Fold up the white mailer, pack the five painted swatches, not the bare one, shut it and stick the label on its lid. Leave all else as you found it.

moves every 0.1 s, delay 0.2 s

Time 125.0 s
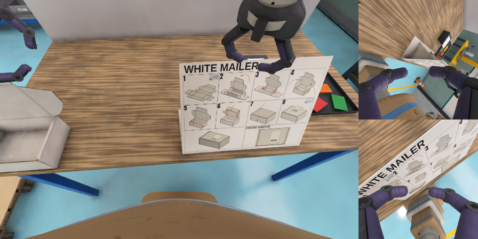C558 R539558320516596521582499442032t500476630i500524630e573477274 L427552317567569527543434562032t500525630i500476630e361523249 E500557

B520435493
B519436494
B518440495
B517444495
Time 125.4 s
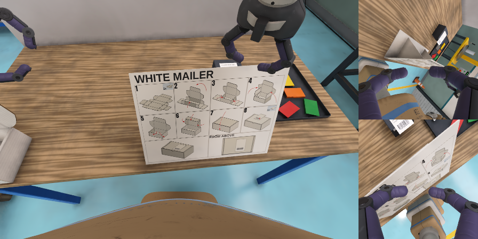C557 R539558320516596521582499442032t500476630i500524630e577477275 L427552318567569527543434562032t500525630i500476630e365523251 E500557

B516447495
B515451495
B514455495
B512460496
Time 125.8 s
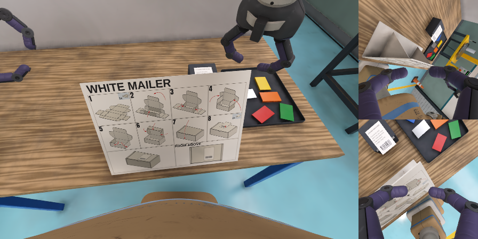C557 R539558320516596521582499442032t500476630i500524630e576477275 L427552317567569527543434562032t500525630i500476630e364523250 E500557

B511465497
B509471497
B507476498
B506481499
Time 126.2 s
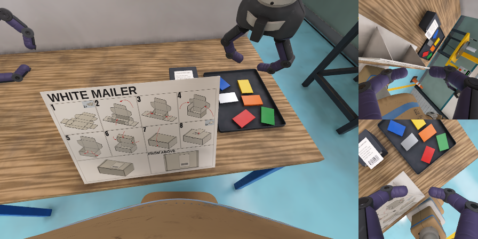C558 R539558320516597521582499442032t500476630i500524630e574477275 L427552317567569527543434562032t500525630i500476630e362523250 E500557

B504487499
B502493499
hold
hold
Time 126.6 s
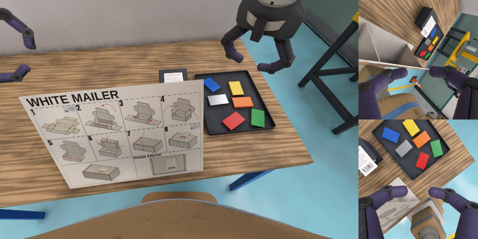C558 R539558320516597521582499442032t500476630i500524630e572477274 L427552317567569527543434562032t500525630i500476630e361523249 E500557

hold
hold
hold
R503504500499506501500t500491502i500511504
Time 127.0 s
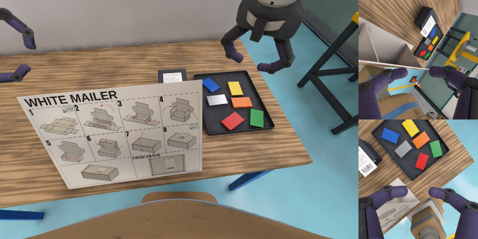C557 R539558320516596521582499442032t500476630i500524630e573477275 L427552318567569527543434562032t500525630i500476630e361523249 E500557

R504511501498512503500t500487507i500514507
R508527505498511503500i500512507
R512541507499508502500
R514548508499506501500
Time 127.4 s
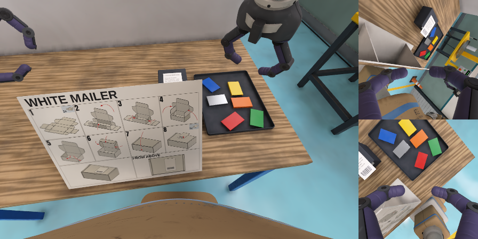C557 R540562321515597518575500434052t500466634i500534636e574480279 L427552318567569527543434562032t500525630i500476630e361522250 E500557

R514549508499506502500
R514548507499506502500
R513547507500506501500
R513548508500506501500t500499501e502529519
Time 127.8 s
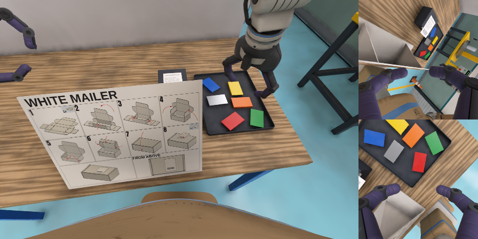C558 R546583324515598513568500427058t500463637i500538638e578492290 L427552318567569527543434562032t500525630i500476630e361522249 E500557

R513548508500506502500e503532518
R512548508500506502500e507540519
R511549506500505502500e505544518
R507549503e503542514
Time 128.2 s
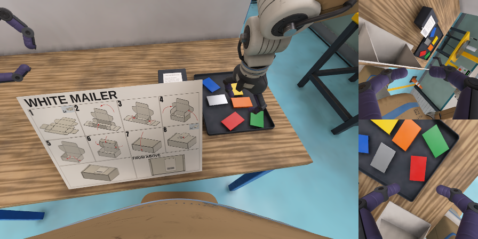C557 R551605328515598511561499421059t500462638i500538638e580507298 L427552317567569527543434562032t500525630i500476630e361523249 E500557

R503546500e501541511
R501528499501500500500e498529507
R500508499e500509502
hold
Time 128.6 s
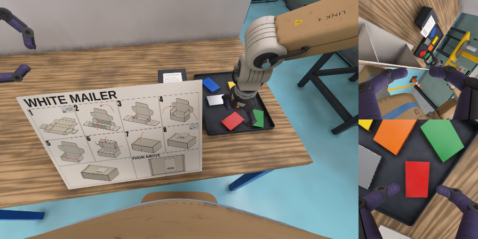C558 R553625329514599509558499419059t500462638i500538638e580523303 L427552317567569527543434562032t500525630i500476630e361522249 E500557

hold
hold
hold
R501499500
